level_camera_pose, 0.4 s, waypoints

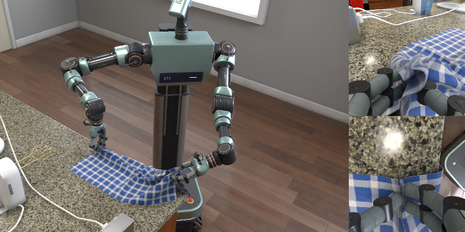R -302 1113 1334, 0 100 2, 51 -2 86, 0, tips 0 -13 145, 12 4 146, -12 4 146. L 63 1053 1093, -90 37 -24, -26 0 97, 0, tips 0 10 146, 12 -7 148, -12 -5 147. Camera 2061, 3 56 83, 100 -6 0
R425778583500600502551498586000t500500500i500500500m500500500 L516763523410537476474500597000t500500500i500500500m500500500

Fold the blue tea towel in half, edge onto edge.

R423765586492599507555498584000t500512495i500491496m500491496 L516759525409537481480499598000t500483492i500515493m500512494
